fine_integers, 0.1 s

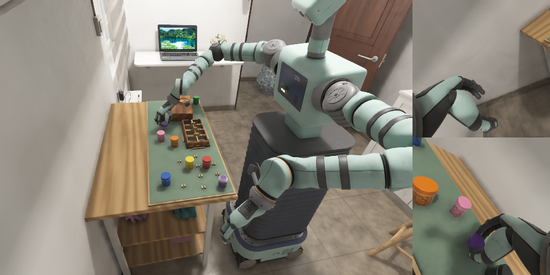R 584 -242 51, 0 0 -100, 97 25 0, 29, tips 12 19 104, 20 60 105, 5 61 105. L 442 438 146, 0 -1 -100, -90 -43 0, 50, tips 12 -8 104, 20 -70 105, 5 -70 105. Base. Camera 617 729 695, -20 -77 -60, -98 21 6
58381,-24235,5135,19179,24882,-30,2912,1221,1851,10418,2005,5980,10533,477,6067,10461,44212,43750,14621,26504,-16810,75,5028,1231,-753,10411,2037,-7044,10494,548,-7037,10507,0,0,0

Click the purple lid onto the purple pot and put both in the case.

56364,-20109,7533,17457,26111,-37,1412,1549,4888,9325,1795,4285,10016,462,4653,9995,44185,43770,14617,26505,-16810,77,5082,1237,-755,10412,2035,-7061,10495,543,-7089,10521,1,-4,-3
